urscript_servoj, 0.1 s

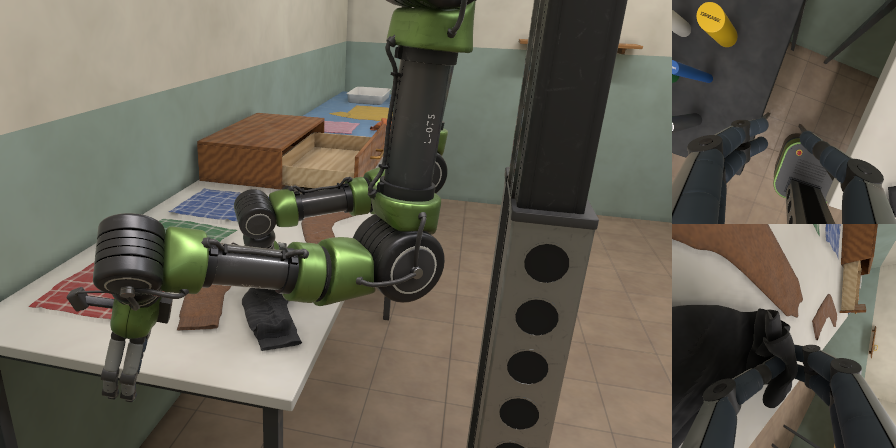R joints -30 -1 85 -14 -92 120, 405 -180 65, 1 -83 -56, 0 -56 83, 0, tips 0 -6 141, 12 9 145, -12 9 145. L joints 36 -4 109 43 -106 77, 433 373 150, 20 6 -98, 26 -97 0, 34, tips 0 26 145, 12 -25 147, -12 -25 147. Torso joints 751. Base. Camera 21 938 642, 20 -91 -37, -97 -23 3
servoj([-0.5274, -0.0109, 1.4873, -0.2481, -1.6094, 2.0951]) # right
rq_move(255) # right
set_thumb([0.000, -0.006, 0.141]) # right
set_index([0.012, 0.009, 0.145]) # right
set_middle([-0.012, 0.009, 0.145]) # right
servoj([0.6252, -0.0615, 1.8948, 0.7513, -1.8419, 1.3369]) # left
rq_move(187) # left
set_thumb([0.000, 0.026, 0.145]) # left
set_index([0.012, -0.025, 0.147]) # left
set_middle([-0.012, -0.025, 0.147]) # left
set_torso([0.751])
set_base([0.000, 0.000, 0.0000])

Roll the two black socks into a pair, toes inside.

servoj([-0.5786, -0.0024, 1.4074, -0.3537, -1.6021, 2.0921]) # right
set_thumb([0.000, 0.015, 0.129]) # right
set_index([0.012, -0.010, 0.135]) # right
set_middle([-0.012, -0.011, 0.135]) # right
rq_move(186) # left
set_base([0.000, 0.000, 0.0001])
